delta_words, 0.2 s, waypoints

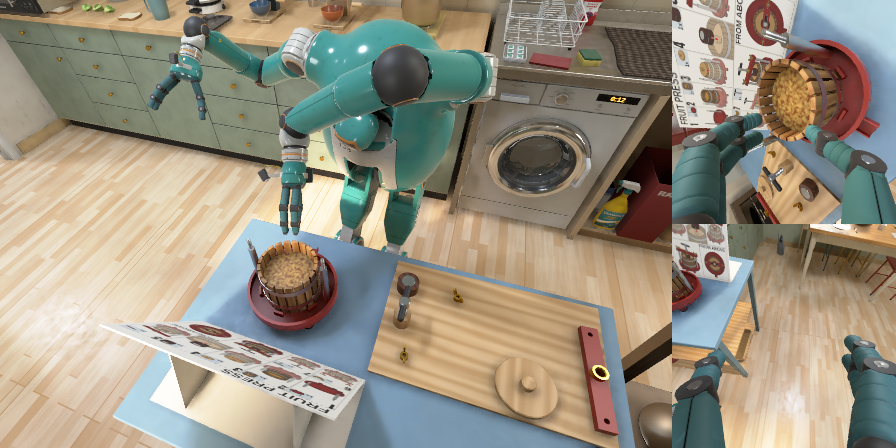R -480 518 948, -26 65 -72, -96 -16 21, 126, tips 0 -75 146, 12 74 147, -12 74 147. L -126 609 558, -6 71 -70, 5 70 71, 46, tips 0 32 145, 12 -31 146, -12 -31 147. Base. Camera 1581, -3 73 68, 100 5 0

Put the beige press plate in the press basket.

R up 1 L right 25 up 44 near 15 tipaway 3 ccw 3 tipleft 4 open 1t500500500i500500500m500500500 B500500500
